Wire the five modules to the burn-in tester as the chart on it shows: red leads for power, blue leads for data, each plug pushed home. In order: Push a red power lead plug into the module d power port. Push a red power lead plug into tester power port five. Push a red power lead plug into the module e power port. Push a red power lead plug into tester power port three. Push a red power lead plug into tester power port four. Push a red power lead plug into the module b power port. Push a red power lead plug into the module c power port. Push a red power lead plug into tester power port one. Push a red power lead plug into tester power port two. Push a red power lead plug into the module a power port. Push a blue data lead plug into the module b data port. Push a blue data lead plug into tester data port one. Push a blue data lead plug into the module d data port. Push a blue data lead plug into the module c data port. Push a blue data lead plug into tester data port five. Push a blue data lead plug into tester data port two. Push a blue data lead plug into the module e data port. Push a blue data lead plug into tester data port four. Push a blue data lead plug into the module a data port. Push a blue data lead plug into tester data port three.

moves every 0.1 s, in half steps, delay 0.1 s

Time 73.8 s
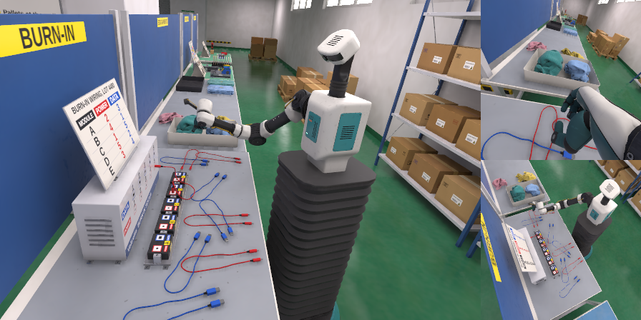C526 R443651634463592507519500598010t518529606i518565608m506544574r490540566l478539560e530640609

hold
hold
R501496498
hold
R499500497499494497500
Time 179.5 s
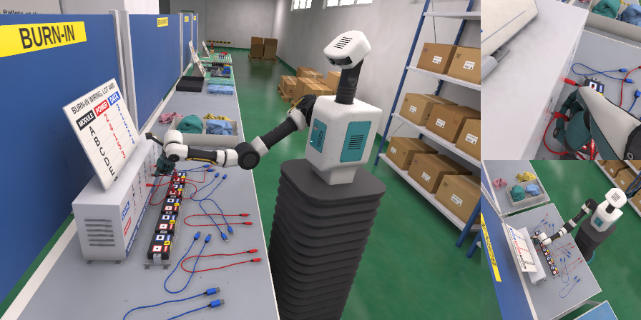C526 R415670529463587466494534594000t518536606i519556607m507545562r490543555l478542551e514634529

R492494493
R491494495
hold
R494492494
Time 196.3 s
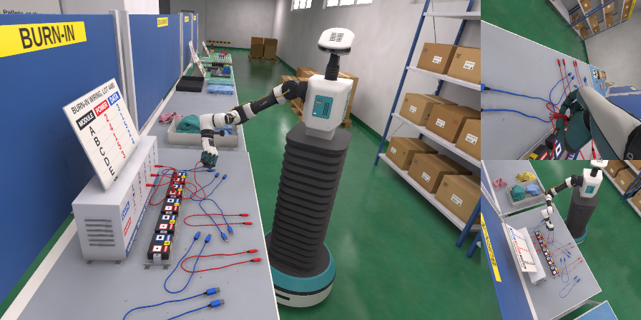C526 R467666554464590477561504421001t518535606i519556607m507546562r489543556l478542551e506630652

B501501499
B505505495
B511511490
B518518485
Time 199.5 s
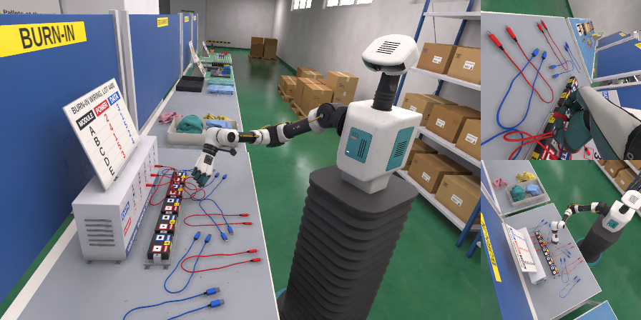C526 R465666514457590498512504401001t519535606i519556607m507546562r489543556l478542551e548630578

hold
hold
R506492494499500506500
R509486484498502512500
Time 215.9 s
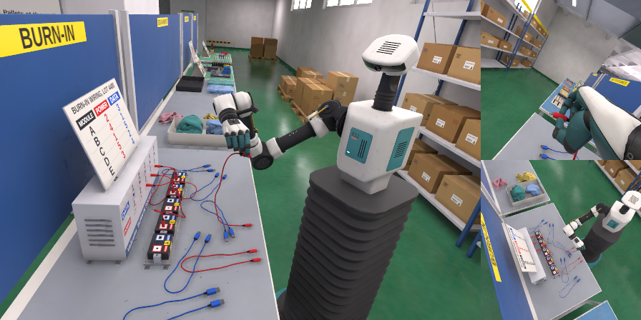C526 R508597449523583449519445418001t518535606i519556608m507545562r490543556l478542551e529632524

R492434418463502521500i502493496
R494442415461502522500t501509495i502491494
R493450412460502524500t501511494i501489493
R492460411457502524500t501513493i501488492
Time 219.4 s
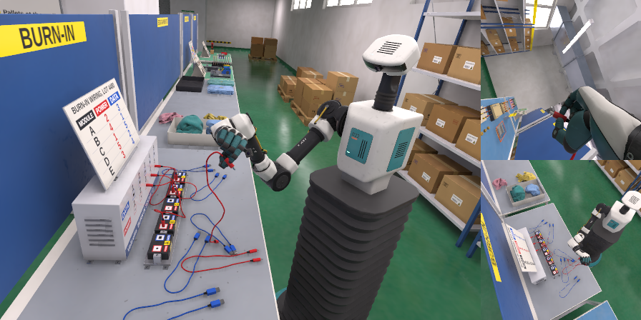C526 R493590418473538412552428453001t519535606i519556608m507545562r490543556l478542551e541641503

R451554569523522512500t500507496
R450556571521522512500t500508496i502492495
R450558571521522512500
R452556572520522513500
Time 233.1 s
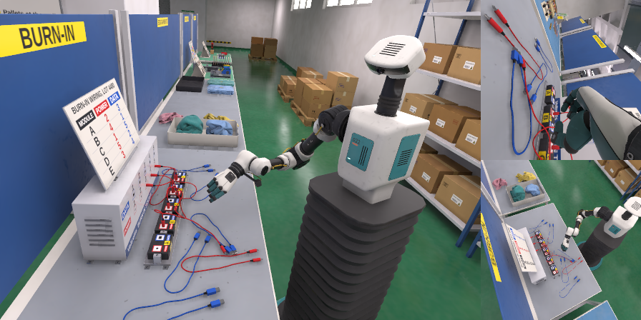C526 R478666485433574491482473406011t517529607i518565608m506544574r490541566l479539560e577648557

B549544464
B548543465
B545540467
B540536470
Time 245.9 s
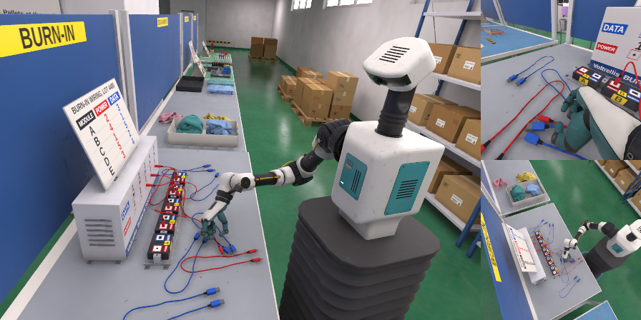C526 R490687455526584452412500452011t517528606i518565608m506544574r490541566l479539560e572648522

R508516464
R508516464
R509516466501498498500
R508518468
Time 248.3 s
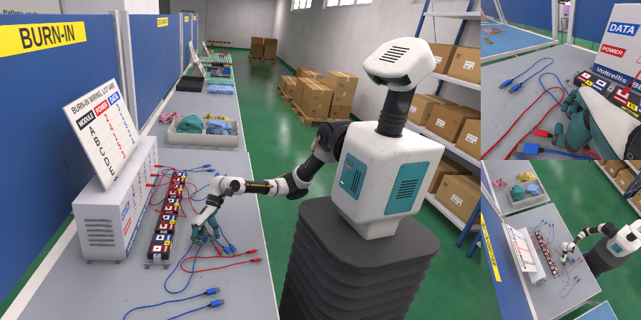C526 R481686450527584453413500451012t517528607i518565608m506544574r490541566l479539560e565655510

Rt501501499
hold
hold
hold
hold
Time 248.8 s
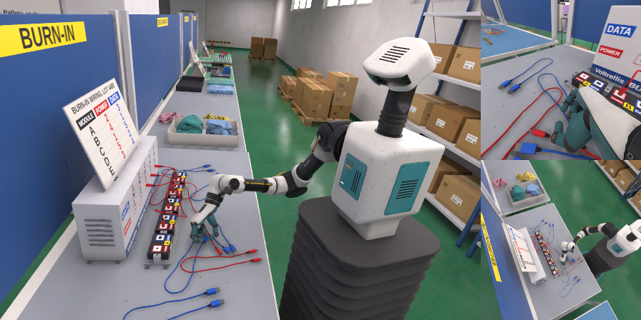C526 R481686450527584453413500451010t518529606i518565608m506544574r490541566l479539560e565654510

hold
R503498499
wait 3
R504494500502498501500
R508488502502496501500
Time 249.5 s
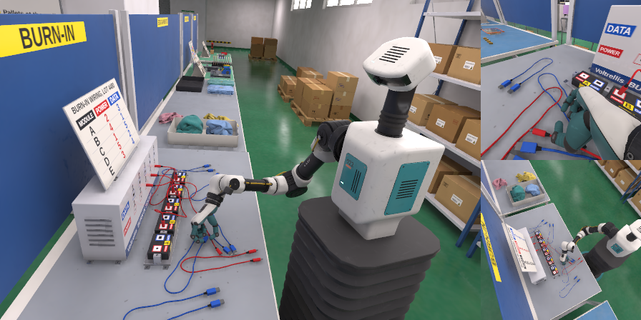C526 R481686450527584453413500451010t518529606i518565608m506544574r490541566l479539560e565654511

R516482509499492502500
R521480512499490502500
R525492513500490500500
R522504510500490500500
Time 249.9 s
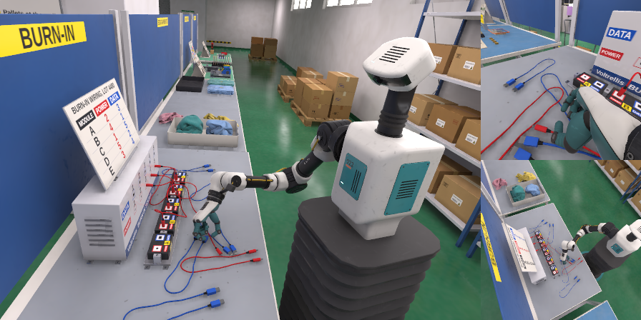C526 R484684452528584454415499447010t518529606i518565608m506544574r490541566l479539560e565651516

R513512505
R504512500
R501508498
hold
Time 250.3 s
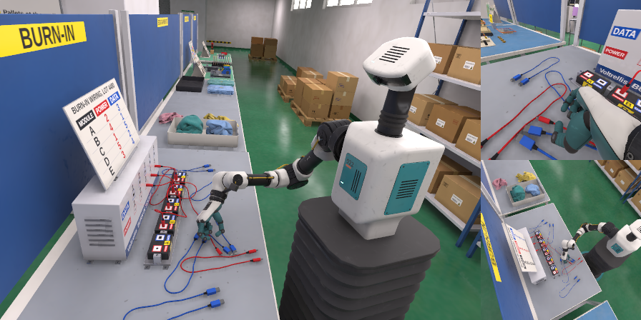C526 R487686454530584455418499443010t518529606i518565608m506544574r490541566l479539560e566650518

hold
hold
R510508482
R518518467
R525526454499500497500
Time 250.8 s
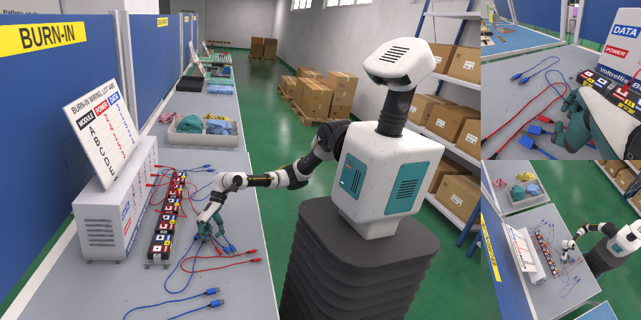C526 R487687453530584455418499443010t518529606i518565608m506544574r490541566l479539560e567651517

R524524456
R516522470
R505518487
R496512495
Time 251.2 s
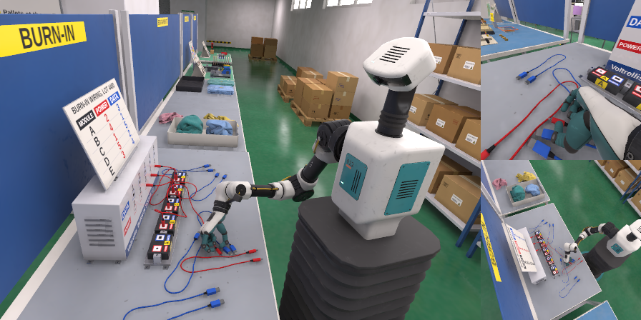C526 R492692445531584455418500443010t518529606i518565608m506544574r490541566l479539560e572657507

R491506495
R489506492t498500501
R488508489
R488508489t497501500
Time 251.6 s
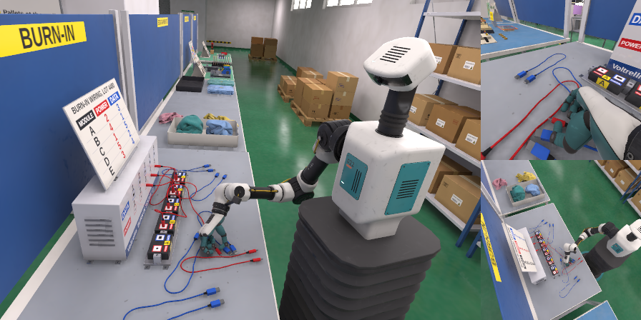C526 R490693444531584455418500443011t520528606i518565608m506544574r490541566l479539560e570659504

R488508489t496501500
R488508489
R488506489499500502500t496501500
R491504488
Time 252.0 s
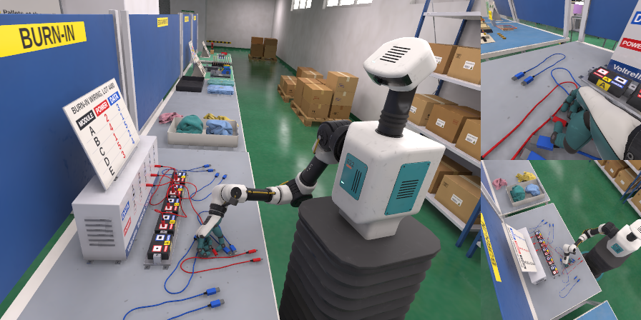C526 R488694443532584456418501443011t517528607i518565608m506544574r490541566l479539560e568660501

R490498490t501500500
R495490493
R497480501t502500500
R494470515
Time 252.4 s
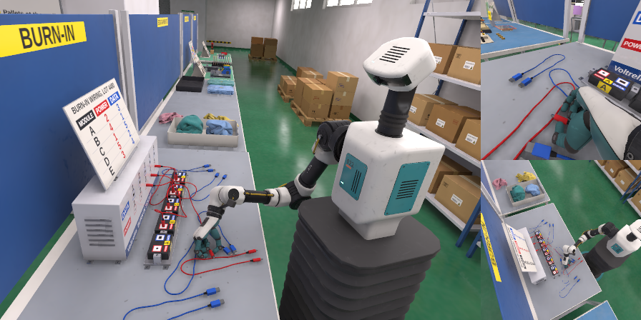C526 R486694441531584455418500443011t516529607i518565608m506544574r490541566l479539559e567660499

R484468530
R477466538
R477468538
R485478524
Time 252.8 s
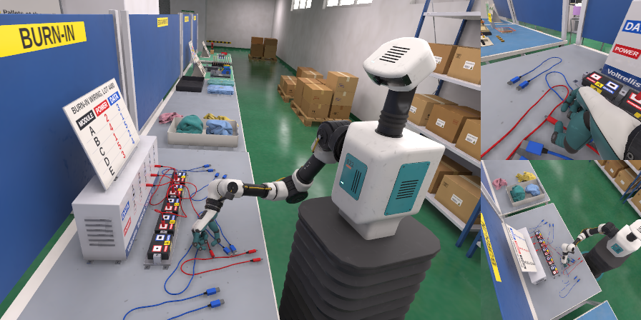C526 R483688447531584455418500443011t517529607i518565608m506544574r490541566l479539560e563655508

hold
hold
hold
hold
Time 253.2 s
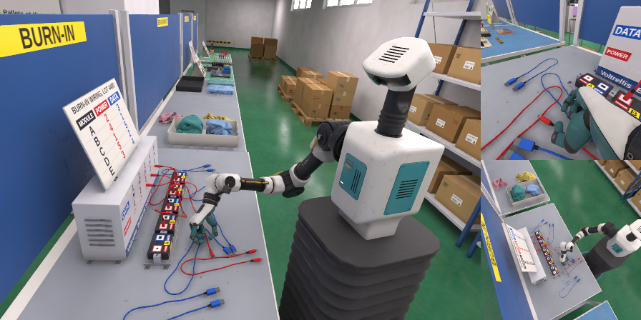C526 R481686450531584455418500443011t517529607i518565608m506544574r490541566l479539560e562654510

hold
R507502492500502500500
R510506485500506500500
R515510476500512500500
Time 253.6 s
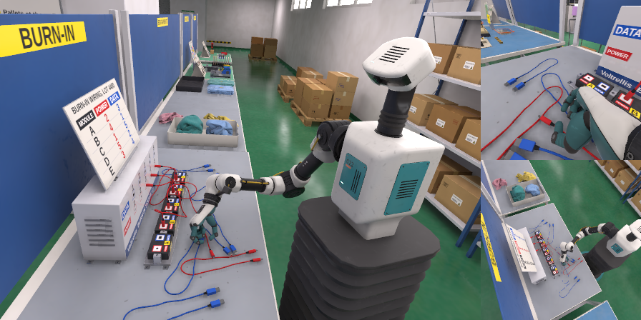C526 R482687449531584455417500444011t517529607i518565608m506544574r490541566l479539560e562654509

R517514473500518500500
R517518473502520501500
R517522477502520501500
R512522482500514500500
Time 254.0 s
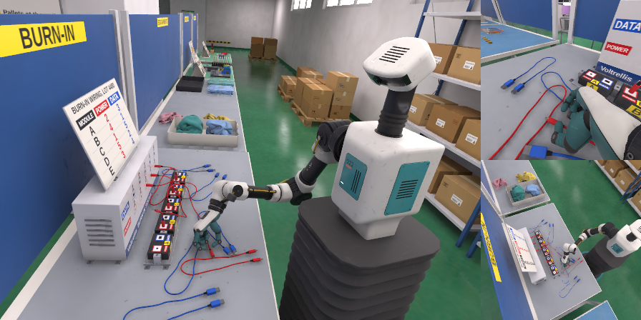C526 R484690444525584452411500454011t517529607i518565608m506544574r490541566l479539560e569659504

R509522487
R505518491500502500500
R502512496
R503514499
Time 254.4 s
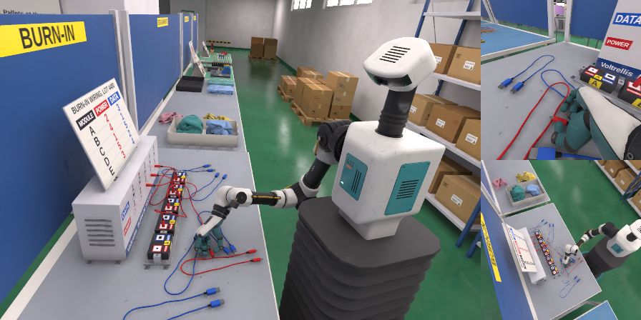C526 R486694442522584450409499458011t517529607i518565608m506544574r490541566l479539559e573661499

R502516501t500505500i500495500
R502516501
R500514500i501495500
R501508498i500495500
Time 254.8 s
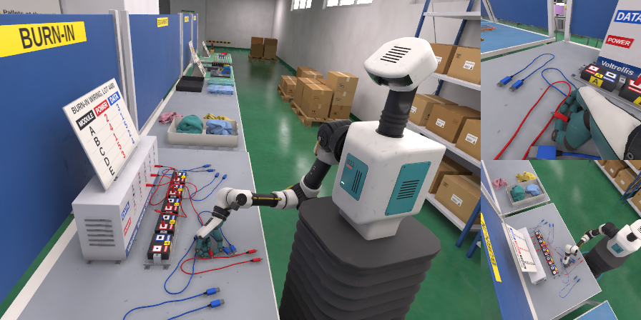C526 R486695442522584451409499458005t518533606i518561608m506544574r490541566l479539559e574662498

R501508498
Rt499502500i501495500
Rt499504498i501495498m500500499r500500499l500500499
Rt500512494i502489494m500500497r500500497l501500497
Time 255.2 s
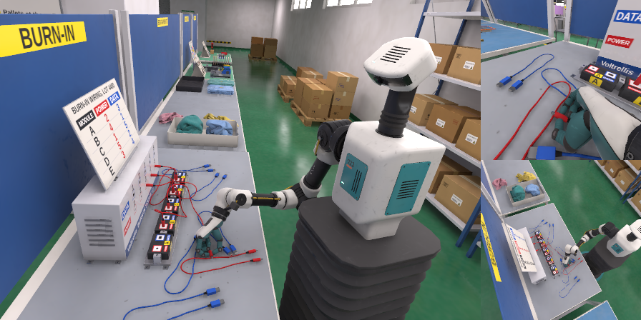C526 R486695442522584450409499458002t519534606i519557608m506544574r490540566l479539559e574662498

Rt501518490i503484489
Ri503484491m500500497r500500497l501501497
Rm500500497r500500497l501500497
Ri503484490m500500497l500500498
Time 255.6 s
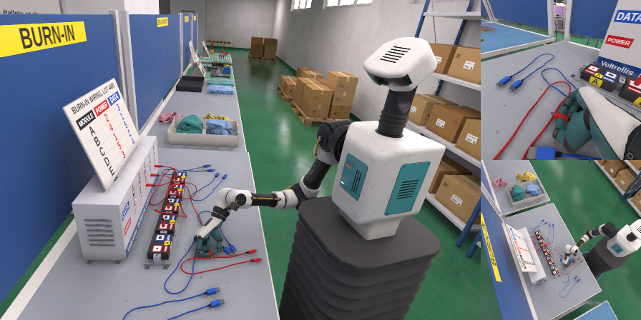C526 R485695442522584451409499458000t518535605i519556607m507544570r490541562l479539555e574662498

Rm500500497r500500497l500500498
hold
R504504497m500500497r500501497l500501498
R503498499
R503484499m500500497r500501498l500501498
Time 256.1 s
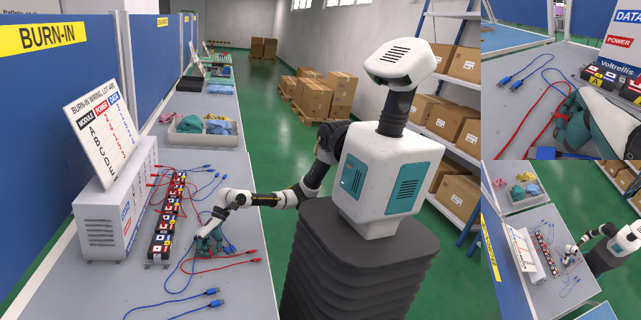C526 R486695442522584450409499458000t518536605i519556607m507544566r490541559l479540553e574662498

R503466499
R501450498500502500500t501513493i502487492m500501498r500501498l500501499
R500444500503506499500t501509496i502491495m500501498l500501499
R493444505505516496500t501507497i501492496
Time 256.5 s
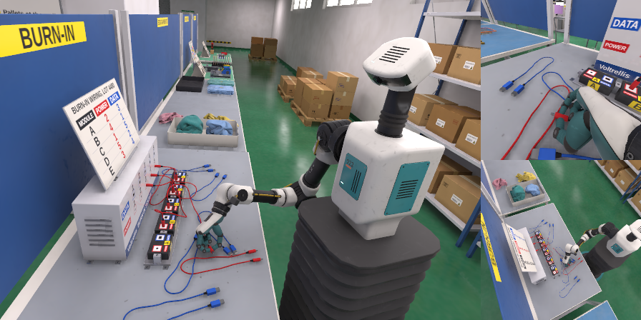C526 R486689442522584450409500459000t517536606i520556608m507545563r490542557l478541551e573661500

R481452517508534490500r499501499
R470462527509550487500t502508495i500491495
R460470531508558486500m500500501
R455472532507562488500t502511494i501490494
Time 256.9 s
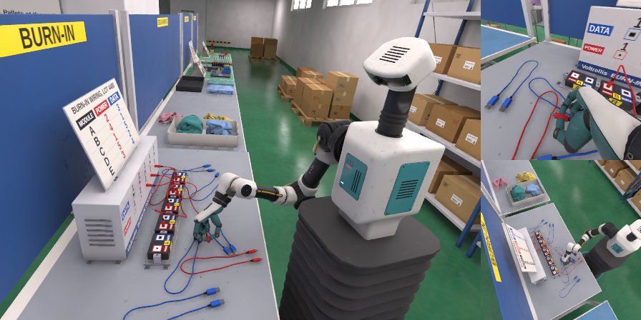C526 R481681446515585450402508483000t518535606i519556608m507545562r490543556l478542551e572661499

R453476536504564489500t502512494i502488494
R451478535503566490500t502514493i503487492
R449480536500566491500t502516491i503486491
R445480534499566493500t502517490i503484489
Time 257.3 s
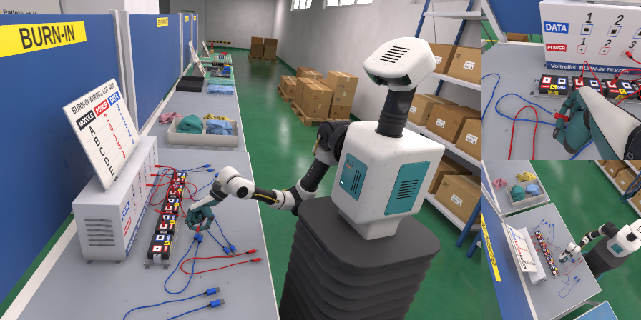C526 R470676454497585448406516531000t518535606i519556608m507545563r489543556l478542551e567663489

R443484533497564494500
R441486529496564495500
R438486526494562494500
R436486522493562496500
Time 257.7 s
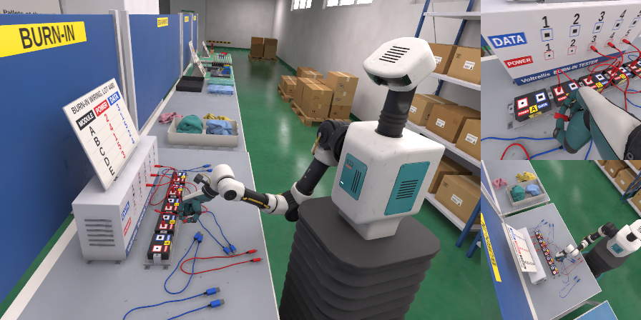C526 R459674460481584450425520563000t518535606i520556608m507545563r489543556l478542551e561663483

R429486521493560496500
R427488517493558496500
R424486513491558495500
R423486508492556493500
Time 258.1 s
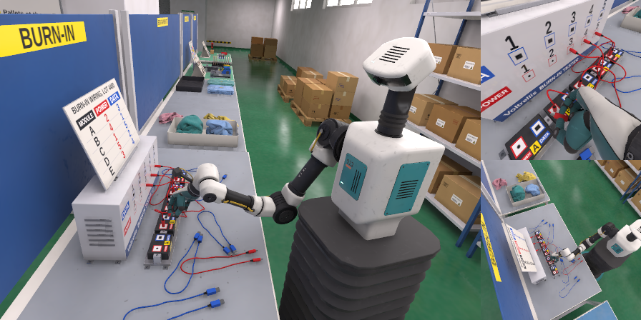C526 R443671465463582457460528587000t518535606i520556608m507545563r489543556l478542551e545657471

R422484505492550493500
R427484501494542494500
R436486499496534495500
R451492498497524496500
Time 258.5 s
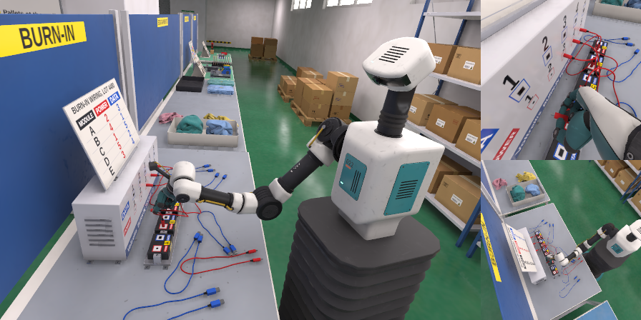C526 R429669466455582465487533593000t518535606i520556608m507545563r489543556l478542551e532649465

R468496501498512499500
R482500499t502514493i502486492
Rt501510496i501490495m500500499r500501499
Rt501508497i501492496
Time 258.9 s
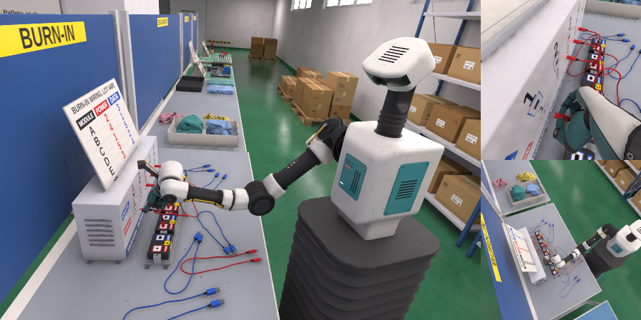C526 R422669466453582467494534594000t517535606i519556608m507545563r489543556l478542551e524642462

Rt501509496
hold
hold
hold
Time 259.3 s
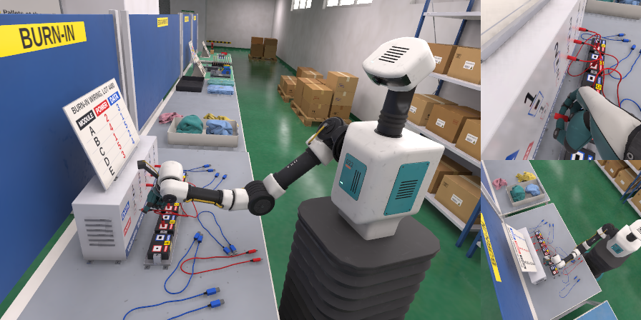C526 R422669466453582467494534594000t517535606i519556608m507545562r490544555l478542550e524642462

hold
hold
R503494499
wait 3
R496496498499510497500
R492496498500516496500
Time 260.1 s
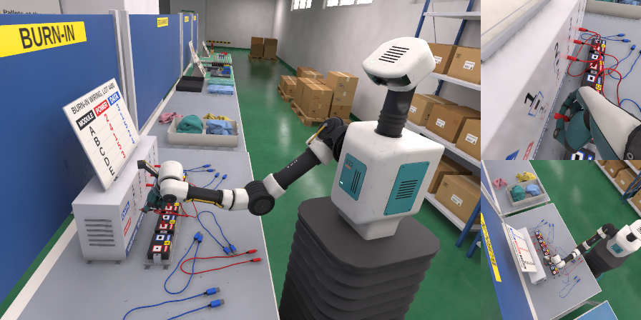C526 R422669466453582467494534594000t517535606i519556608m507545562r490544555l478542550e524642462

R489494496
R492496498501504498500
R494496499500502500500
R494496499
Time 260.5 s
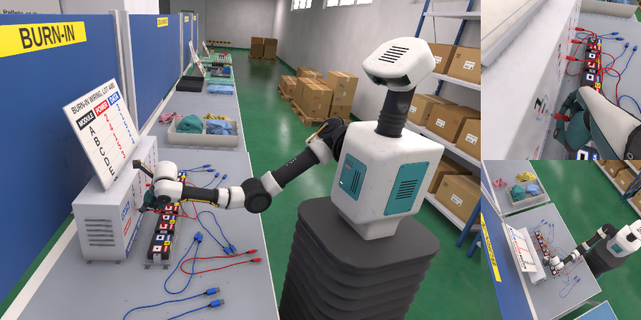C526 R420669466453583471502534594000t517535606i519556608m507545562r490544555l478542550e521639460

R494494499
R494494499
R496496498
Rt502510495i501491495m500500501r500500501
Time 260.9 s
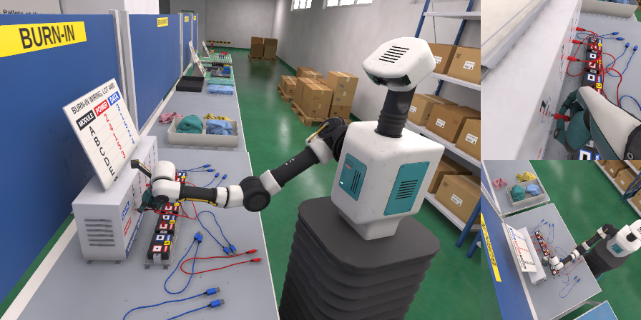C526 R418669466453583471502534594000t516535606i519556608m507545562r490544555l478542550e520637459

Rt503512494i502489493
Rt503513493i503487492
Rt503515492i503486491
Rt503517490i503485490
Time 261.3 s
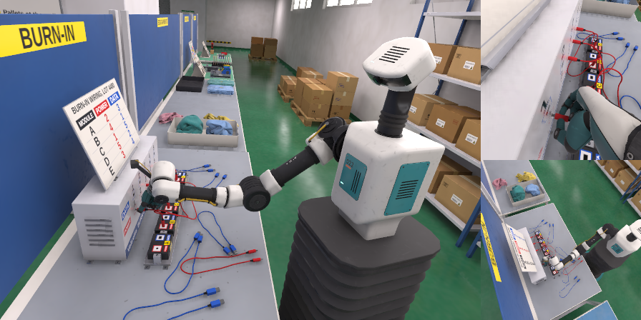C526 R418669466453583471502534594000t516535606i519556608m507545563r490543556l478542551e520637459

Rt504518489i504483489
R498496499
R496496498
R495496497
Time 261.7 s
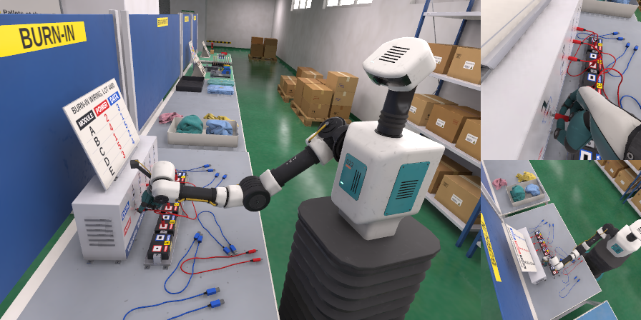C526 R418669466453583471502534594000t516535606i519556608m507545563r490543556l478542551e520637459

R493494496
R490494497
hold
R495494497
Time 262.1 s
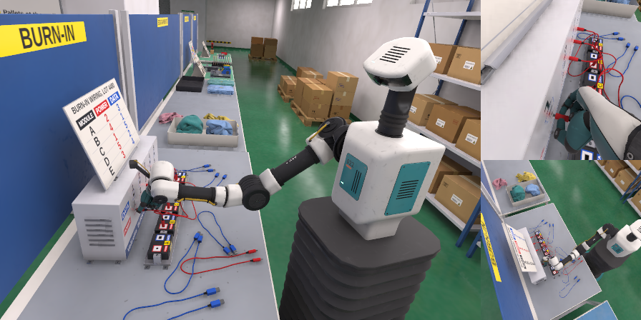C526 R417669466453583471502534594000t516535606i519556608m507545563r490543556l478542551e519636459

hold
hold
R491494495
R489494496
R489494496
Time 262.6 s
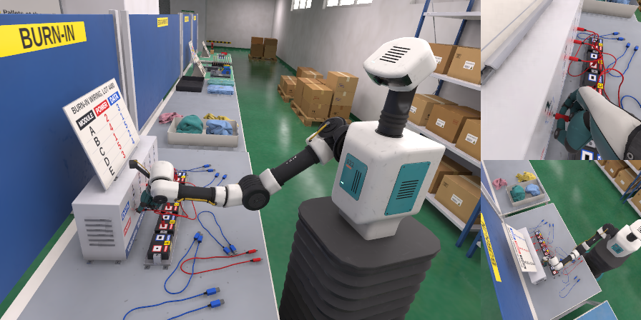C526 R417669466453583471502534594000t516535606i519556608m507545563r490543556l478542551e518635459

hold
hold
R487494495
R483494493
R483494493
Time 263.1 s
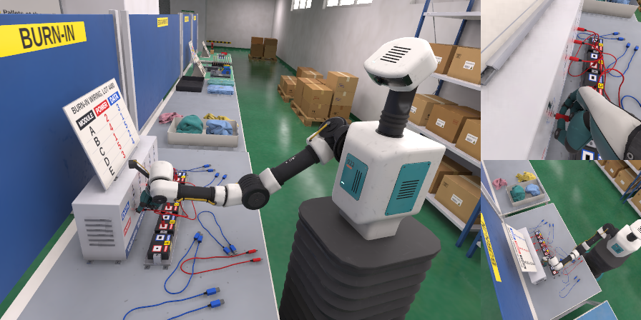C526 R417669466453583471503534594000t515536606i519556608m507545563r490543556l478542551e518635459

hold
hold
R496496495
R501496498
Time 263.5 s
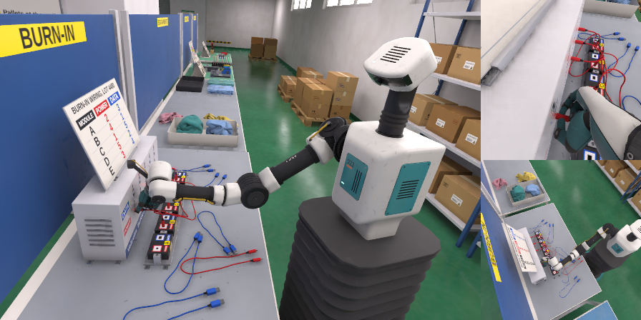C526 R416669465453583471503534594000t515536606i519556608m507545563r490543556l478542551e517634458

R505496498
R510496499
hold
Rt503516491i503485490r500500499
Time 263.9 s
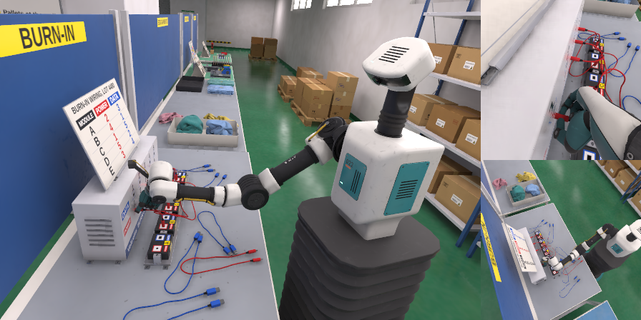C526 R416669465453583471502534594000t517535606i519555608m507545563r490543556l478542551e519635459

Rt502514493i503487492
Rt502516492i503485491
Rt503517490i504484489
Rt501509495i502491495
R503496499t500500499i500499500
Rt500498500i500502500
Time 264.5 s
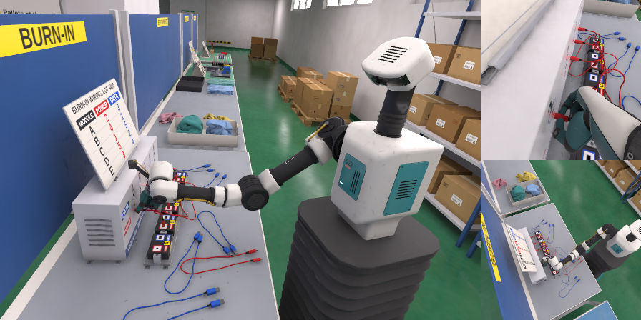C526 R416669465453583471502534594000t517535606i519556608m507545563r490543556l478542550e519636459

Rt500496500i499504500
R507494499t500491500i499511499m500499503r500499502l500499501
R512488502t500491500i499511499m500499507r500496504l500499503
R519476506t500497500i499506499m500498507r500499505l501497504
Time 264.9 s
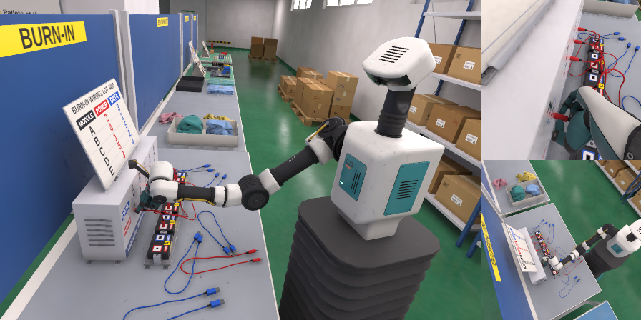C526 R417669466453583471502534594011t517528606i518564608m507544565r490542557l478541551e519636459

R526466510m500500506r500499503l501499506
R535454515i500499500m500500505r500501505l501499503
R545442518l500500502
R552434522498494499500l500500502
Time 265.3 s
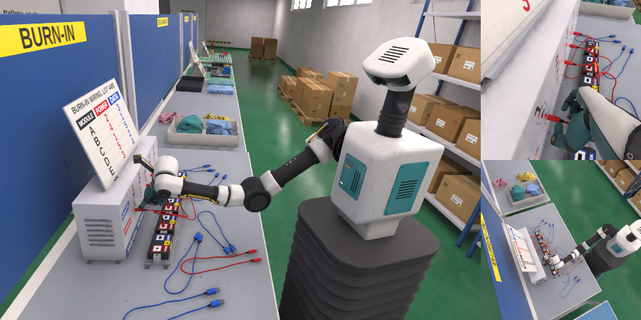C526 R421664468453583471502534594014t517527606i517567607m507543572r490541562l478539556e521639461

R557432520496484495500r500500502
R555442516493466492500t500501500i500499500r500499502l501500502
R549456506491446491500t501505499i501496499m500500498r500499500l501500500
R548470496491432491500t500502499i500498499m499500500r500499501l501500501
